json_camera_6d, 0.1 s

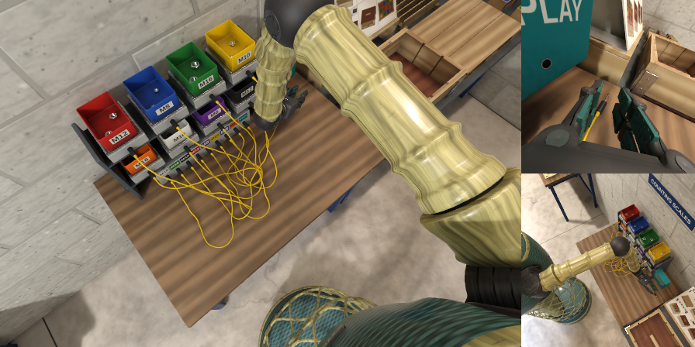R 141 -293 1132, 53 -49 69, 81 53 -25, 28. Camera 984, -2 -40 -92
{"arm": {"position": [0.141, -0.293, 1.132], "rotation": [0.246, -0.694, -0.677, 0.813, 0.528, -0.246], "gripper": 0.028}}

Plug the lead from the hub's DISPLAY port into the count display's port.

{"arm": {"position": [0.143, -0.294, 1.138], "rotation": [0.246, -0.694, -0.676, 0.813, 0.528, -0.245], "gripper": 0.028}}
